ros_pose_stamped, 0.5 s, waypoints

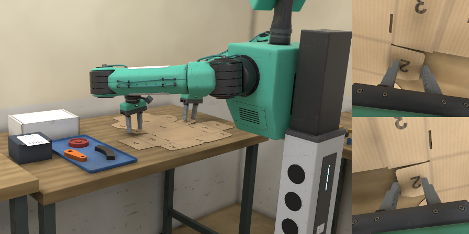R 635 -161 26, 1 11 -99, -1 99 11, 46. L 633 168 26, 0 -11 -99, -2 99 -11, 46. Base. Camera -840 1307 571, 71 -66 -25, -67 -74 5
right_pose: {position: {x: 0.6352, y: -0.1610, z: 0.0260}, orientation: {x: -0.005, y: 0.998, z: 0.057, w: 0.004}}
right_gripper: {position: 0.0461}
left_pose: {position: {x: 0.6325, y: 0.1683, z: 0.0260}, orientation: {x: 0.008, y: -0.998, z: 0.054, w: 0.001}}
left_gripper: {position: 0.0457}
base: {forward: 0.0000, left: 0.0000, turn_left: 0.000}

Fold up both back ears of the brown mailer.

right_pose: {position: {x: 0.6346, y: -0.1617, z: 0.0377}, orientation: {x: -0.007, y: 0.995, z: 0.097, w: 0.004}}
right_gripper: {position: 0.0442}
left_pose: {position: {x: 0.6318, y: 0.1693, z: 0.0379}, orientation: {x: 0.008, y: -0.996, z: 0.094, w: -0.001}}
left_gripper: {position: 0.0439}
base: {forward: 0.0002, left: 0.0001, turn_left: 0.000}
